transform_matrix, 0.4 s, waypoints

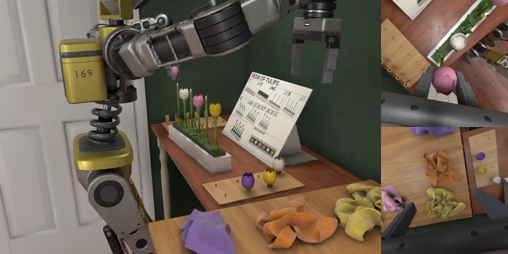R 418 -400 393, -8 0 -100, 0 100 0, 110. L 291 363 292, 10 -14 -98, -81 -59 0, 38. Base. Camera -81 -1122 546, 27 91 -31, 96 -29 -4
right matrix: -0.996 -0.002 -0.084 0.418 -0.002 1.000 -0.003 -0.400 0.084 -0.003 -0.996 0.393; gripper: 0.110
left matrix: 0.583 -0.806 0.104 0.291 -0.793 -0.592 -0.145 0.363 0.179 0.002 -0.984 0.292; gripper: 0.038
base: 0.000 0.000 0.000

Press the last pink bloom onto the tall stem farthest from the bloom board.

right matrix: -0.996 -0.002 -0.084 0.418 -0.002 1.000 -0.004 -0.400 0.084 -0.003 -0.996 0.393
left matrix: 0.584 -0.805 0.105 0.290 -0.793 -0.593 -0.141 0.367 0.175 -0.001 -0.984 0.287; gripper: 0.029
